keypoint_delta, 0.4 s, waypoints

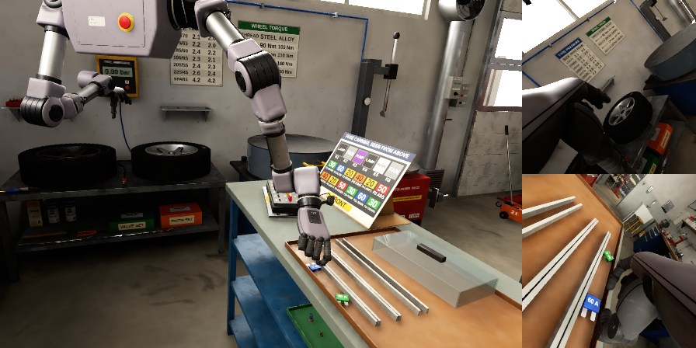R 161 474 778, -15 98 -10, 26 -6 -96, 17, tips 15 24 109, 23 69 109, 5 44 74, -11 40 66, -27 37 59. L -627 198 1539, 0 88 48, -25 46 -85, 96, tips 15 12 123, 26 -105 124, 5 -106 125, -16 -106 122, -40 -102 103. Base. Camera 508, 2 29 96, 100 -5 0

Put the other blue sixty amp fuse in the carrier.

R499524498504499498497500506t500500500i500499501m500500499r500500500l500500500 B500500500
